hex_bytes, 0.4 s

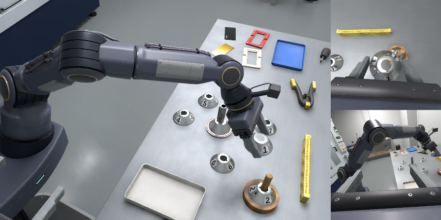R -230 467 295, 38 7 92, 91 16 -39, 110. L 252 634 517, 50 83 -24, -44 0 -90, 74. Camera 798, 1 71 70, 100 -1 0

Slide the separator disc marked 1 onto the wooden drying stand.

7FF8017FB800800800000911A28A0879880188A5A9
